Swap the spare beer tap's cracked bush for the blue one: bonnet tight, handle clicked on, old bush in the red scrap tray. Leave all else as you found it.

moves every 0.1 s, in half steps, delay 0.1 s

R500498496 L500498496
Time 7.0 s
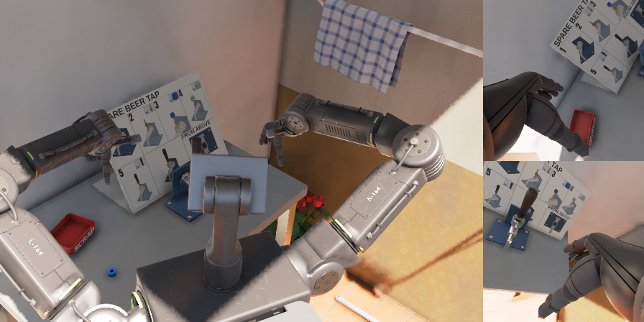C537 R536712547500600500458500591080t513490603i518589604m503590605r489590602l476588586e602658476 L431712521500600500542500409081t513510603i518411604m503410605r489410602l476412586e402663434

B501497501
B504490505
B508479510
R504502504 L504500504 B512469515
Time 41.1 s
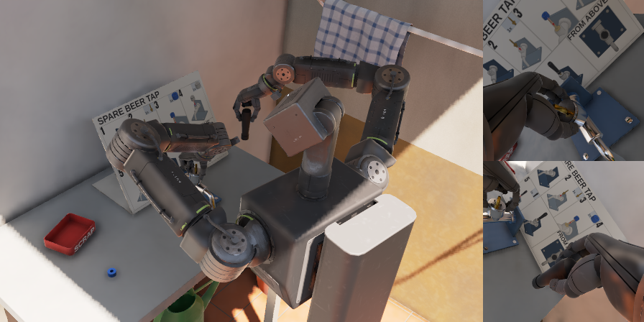C537 R522725607500600500403500524021t513523604i521556605m505556605r492536547l482535543e616679581 L486750569502600500582498442031t512484604i520439605m505440605r492466548l482466544e464673502

Rt501512497i499494499m500494498 L500498496497366504500e642466565
Rt501513497i499493499m500493498 L501498497499408503500e607478543
L501498497501452502500
Lt505479495i499511498r499499499l500499499
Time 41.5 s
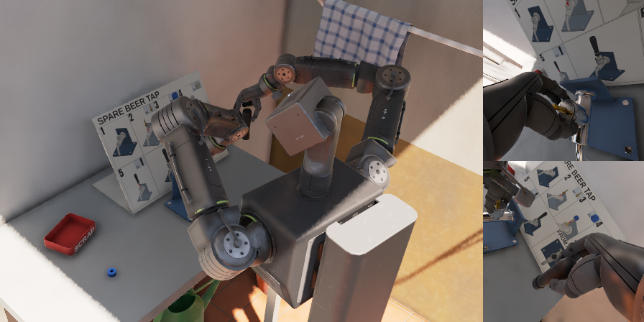C537 R522726608500600500403500524020t514523604i521556606m505555606r492536547l482535543e616679581 L486750569500600500600500507031t511484604i520439605m505440605r492465548l482466544e482668510

Rt501511497i499495499m500495498
Rt500509498i499496499 L499498498
Rt500506499i499497499m500497499 Lt504480495i498510498m499508498r500499500
Rt500505499r500500501l500500501 Lt502490498i499505499m500504499
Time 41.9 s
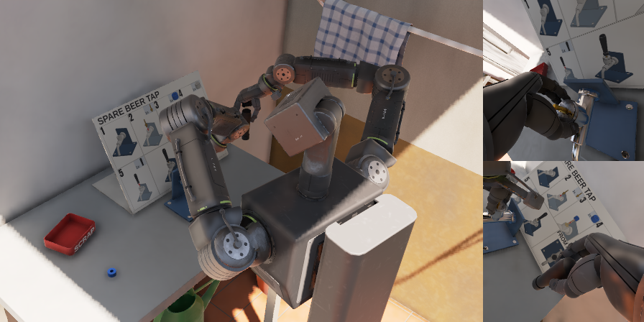C537 R522725607500600500403500524021t514522605i521556606m505556606r492536547l482535543e616679581 L486750568500600500599500511031t512484605i521439606m505440605r491465547l482465543e483668510

Rt500505499m500498499r500499502l500499502 L499498498500504500500t500501500i501500500m501500500r500501500
Rm500497499r500499503 L499500498500520500500i500499500m501499500r500501500e481504494
Rt500507499i499496499 L501500497500546500500t500501500i500498500m500498500e453510483
Rt500508498m500496498r499500500 L501500497497580499500t501501500i500497500m500498500e421516468
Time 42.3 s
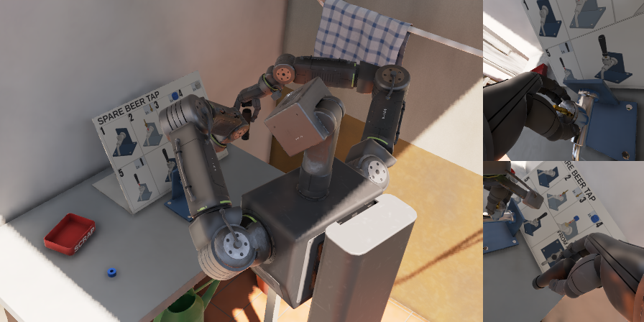C537 R522725608500600500403500524021t513522605i521556606m505556606r492535550l482534545e616679581 L486750569500600500600500505035t512486605i521438606m506439606r491465547l482465543e480668509

Rr500501499 L499498498500608500500t500503500i500497500m500497500
Rm500496499 L501498497500628500500t500503500i500497500m500497500
Rt500509498i499495499l501501499 L503498496502638499500t500503500e383530427
Rt500511497i499494498m500494498r500500499 L504498496500642500500t500501500r500500501l500500501
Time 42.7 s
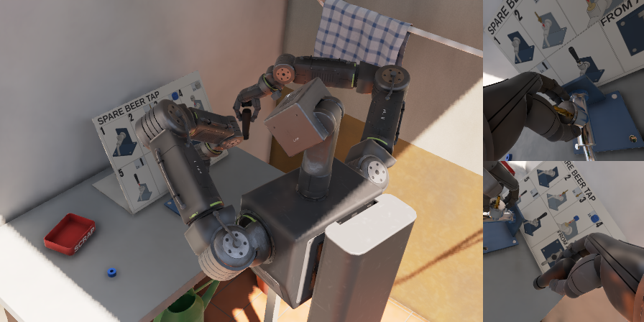C537 R522725608500600500403500524021t513522605i520556606m505556605r492535549l482534545e616679581 L486750569500600500584500446042t512489605i521435606m506435606r491465547l482465543e465669500

Rr500500498l500501498 L500498496502642499500t500499500r500500503l500501503
L498498496502638499500t500498500r500501503l501503504
Rt501511497 L500500496501634497500i499500500r500501506l501502504
Rt501513497i499494499r499501499 L501498497501626497500l500500503
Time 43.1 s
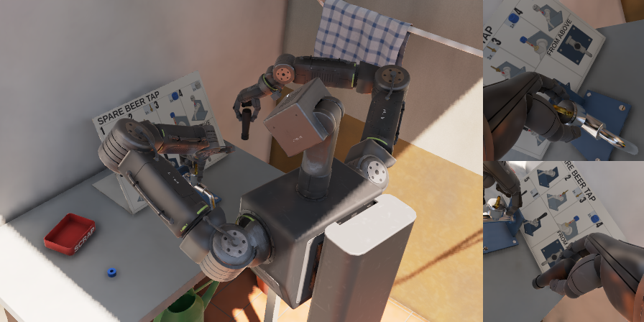C537 R522725608500600500403500524021t513522604i520556605m505555605r492535548l482535543e616679581 L486750569499600499518499402042t512489605i521434606m506435606r492466550l482467546e449676488

L500496500504620498500t500499500l500500502e454570471
Rm500494498 L499494503504616498500r500500502e454616485
Rt501512497 L497498499503622496500l500500501
Rt501510497i499495498m500495498 L498500496500628496500l500500501
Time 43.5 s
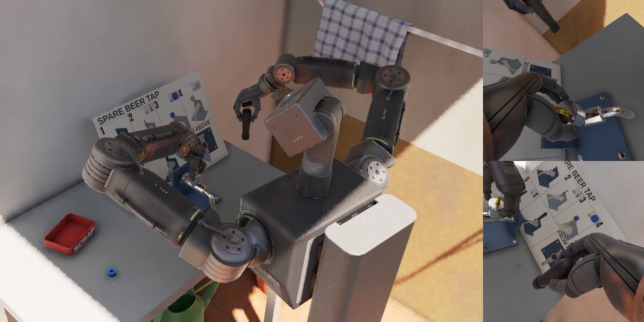C537 R522725608500600500403500524020t513522605i521556606m505555605r491536547l482535543e616679581 L487749569498600499450498413041t512488605i520434606m506434606r492466555l482467549e442691485

Rt501509498i499495499m500496499 L500500496502602495500
L504498496502562495500
Rt501511497i499494499m500495498
hold
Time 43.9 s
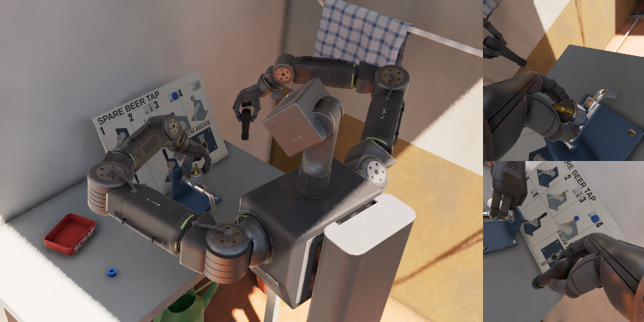C537 R522726608500600500403500524021t514522604i521556606m505556606r491536547l482535543e616679581 L486750569500600500413500451041t512488605i520434606m506434606r492466555l482467550e443701489

Rt501509498i499495499
hold
L499498498500498500500t500495500i500505500m500505500
Rt500509498m500496499 L499498498500496500500m500506500
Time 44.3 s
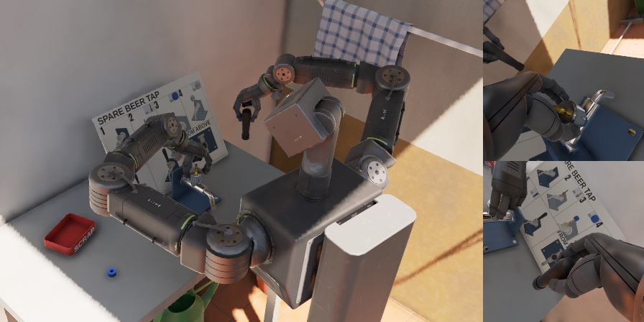C537 R522725608500600500403500524021t514522605i521556606m505555605r491536547l482535543e616679581 L487750569500600500412500452041t512488605i520434606m506435606r492466555l482467550e443701489

L501498497500494500500t500495500i500506500m500506500
L501498497500494500500t500499500i500501500m500501500
L500500496500486500500t501492498i500504499m500504498
Rt500508498r500499501l501500501 L498500496500464500500t502484496i499507498m499507497r500500498l501499498
